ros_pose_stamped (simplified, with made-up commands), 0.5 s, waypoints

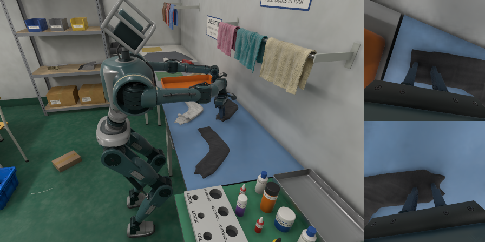R 571 10 815, 11 -9 -99, -64 -76 0, 33. L 669 295 817, 29 2 -96, 10 -99 1, 33. Base. Camera 56 -1054 1472, 20 83 -52, 97 -23 0
right_pose: {position: {x: 0.5711, y: 0.0100, z: 0.8153}, orientation: {x: 0.937, y: -0.342, z: 0.066, w: 0.022}}
right_gripper: {position: 0.0331}
left_pose: {position: {x: 0.6688, y: 0.2949, z: 0.8165}, orientation: {x: -0.988, y: -0.052, z: -0.148, w: 0.004}}
left_gripper: {position: 0.0335}
base: {forward: 0.0000, left: 0.0000, turn_left: 0.000}

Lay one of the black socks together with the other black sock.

right_pose: {position: {x: 0.5712, y: 0.0100, z: 0.8113}, orientation: {x: 0.937, y: -0.342, z: 0.065, w: 0.022}}
right_gripper: {position: 0.0274}
left_pose: {position: {x: 0.6688, y: 0.2956, z: 0.8125}, orientation: {x: -0.987, y: -0.056, z: -0.148, w: 0.005}}
left_gripper: {position: 0.0281}
base: {forward: 0.0000, left: -0.0002, turn_left: 0.000}
